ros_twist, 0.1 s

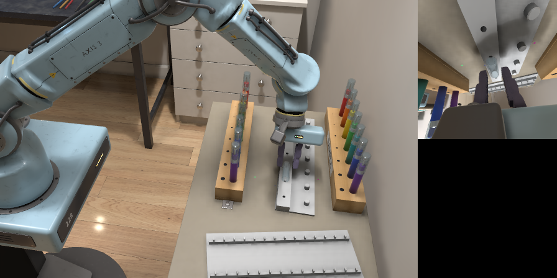R 619 152 48, -1 -37 -93, 100 -4 1, 23. Camera 546 -500 684, -11 74 -67, 99 15 1

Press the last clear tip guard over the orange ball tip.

twist: {linear: {x: 0.004, y: 0.005, z: -0.049}, angular: {x: 0.00, y: 0.00, z: 0.00}}
gripper: {position: 0.023}
